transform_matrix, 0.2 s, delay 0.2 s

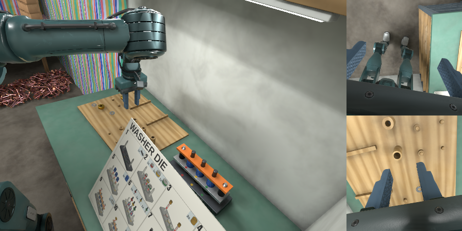R 247 -554 143, 0 0 -100, -37 93 0, 38. L 457 -15 438, 0 0 -100, 0 -100 0, 110. Base. Camera -429 -430 637, 72 -33 -62, -33 -94 12
right matrix: -0.928 -0.372 0.002 0.247 -0.372 0.928 -0.002 -0.554 -0.001 -0.003 -1.000 0.143; gripper: 0.038
left matrix: 1.000 0.001 0.000 0.457 0.001 -1.000 0.000 -0.015 0.000 0.000 -1.000 0.438; gripper: 0.110
base: 0.000 0.000 0.000

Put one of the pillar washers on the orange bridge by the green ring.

right matrix: -0.928 -0.373 0.005 0.330 -0.373 0.928 0.000 -0.507 -0.005 -0.002 -1.000 0.117
left matrix: 1.000 0.001 -0.001 0.457 0.001 -1.000 -0.001 -0.015 -0.001 0.001 -1.000 0.438
